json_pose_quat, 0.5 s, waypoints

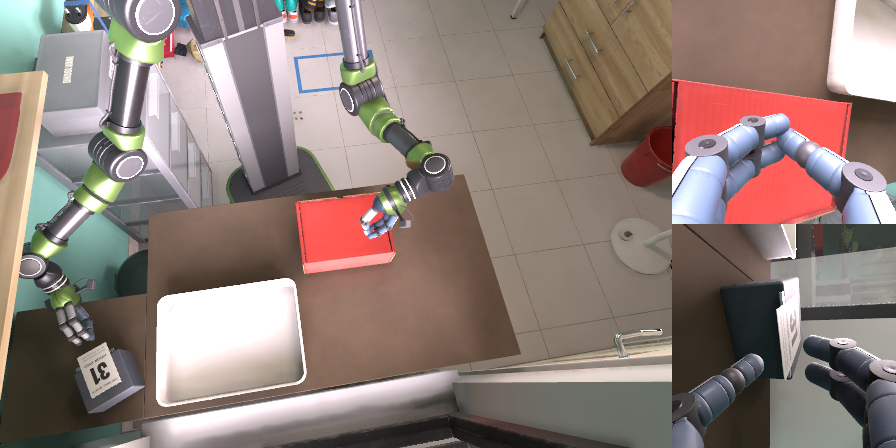R 454 -720 87, 97 7 -23, 23 1 97, 30, tips 0 -24 145, 12 23 147, -12 23 147. L 574 60 197, 13 -53 -84, -28 -83 48, 0, tips 0 3 144, 12 -5 147, -12 -6 146. Base. Camera 849 -227 1171, -32 21 -93, 47 88 3
{"right": {"position": [0.454, -0.720, 0.087], "rotation": [0.422, 0.534, 0.573, 0.457], "gripper": 0.030, "thumb": [0.000, -0.024, 0.145], "index": [0.012, 0.023, 0.147], "middle": [-0.012, 0.023, 0.147]}, "left": {"position": [0.574, 0.060, 0.197], "rotation": [0.264, 0.952, -0.119, 0.103], "gripper": 0.000, "thumb": [0.000, 0.003, 0.144], "index": [0.012, -0.005, 0.147], "middle": [-0.012, -0.006, 0.146]}, "base": [0.000, 0.000, 0.000]}

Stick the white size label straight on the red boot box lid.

{"right": {"position": [0.495, -0.722, 0.078], "rotation": [0.427, 0.533, 0.571, 0.455]}, "left": {"position": [0.573, 0.061, 0.197], "rotation": [0.265, 0.951, -0.121, 0.104], "index": [0.012, -0.004, 0.146]}}
